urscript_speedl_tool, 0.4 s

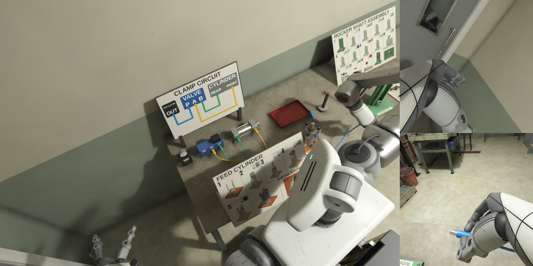R 642 1054 697, 51 80 30, 27 18 -95, 0, tips 18 39 121, 19 62 122, 7 49 68, -11 47 60. L -406 758 163, -25 32 91, 96 0 27, 104, tips 9 10 133, 25 -112 135, 6 -113 135, -11 -113 131. Base. Camera 1990, -14 82 56, 99 17 0

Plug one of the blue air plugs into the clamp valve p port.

speedl(in_tool([0.019, -0.146, -0.163, 0.53, -0.01, 0.13]), a=5) # right
rq_move(255) # right
set_thumb([0.003, 0.014, -0.008]) # right
set_index([0.004, -0.011, -0.008]) # right
set_middle([0.000, 0.000, 0.000]) # right
set_ring([0.000, 0.000, 0.000]) # right
speedl(in_tool([0.000, -0.001, -0.001, 0.00, 0.00, 0.00]), a=5) # left
rq_move(0) # left
set_thumb([0.000, 0.000, 0.000]) # left
set_index([0.000, 0.000, 0.000]) # left
set_middle([0.000, 0.000, 0.000]) # left
set_ring([0.000, 0.000, 0.000]) # left
set_base([0.000, 0.000, 0.000])
